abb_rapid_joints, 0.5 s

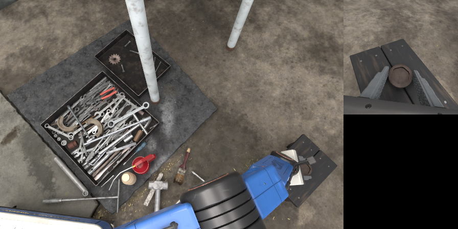R joints 61 71 73 52 -18 141, 723 -1048 153, 13 -71 -70, -98 -18 1, 62. Camera 558 -507 1167, 32 5 -95, 12 -99 -1
MoveAbsJ [61.4,71.1,73.4,52.3,-17.9,140.5], vmax, fine, tool0;
g_MoveTo 62.0;

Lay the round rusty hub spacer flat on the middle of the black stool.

MoveAbsJ [61.5,71.6,73.1,50.5,-17.8,142.4], vmax, fine, tool0;
g_MoveTo 52.1;
